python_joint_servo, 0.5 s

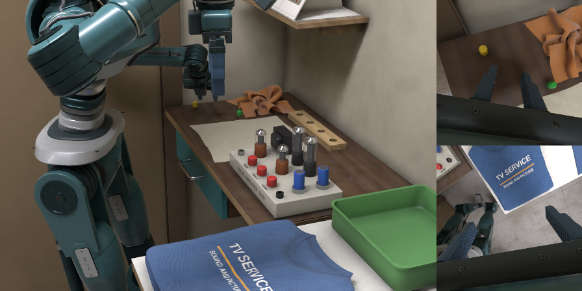R joints 104 76 -73 121 -70 113 -140, 330 -330 1210, 0 1 -100, 16 -99 -1, 110. L joints -40 28 18 127 -7 -89 88, 205 502 870, 7 63 -77, 99 -12 0, 38. Torso joints 490. Base. Camera 457 -1409 1567, -10 91 -41, 99 11 -1
right.servo_j([1.807, 1.335, -1.279, 2.113, -1.228, 1.971, -2.445])
right.gripper.move(0.110)
left.servo_j([-0.699, 0.492, 0.309, 2.215, -0.118, -1.547, 1.530])
left.gripper.move(0.038)
torso.move(0.490)
base.move(0.000, 0.000, 0.000)

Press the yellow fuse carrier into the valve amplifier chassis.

left.servo_j([-0.829, 0.474, 0.504, 2.158, -0.018, -1.437, 1.524])
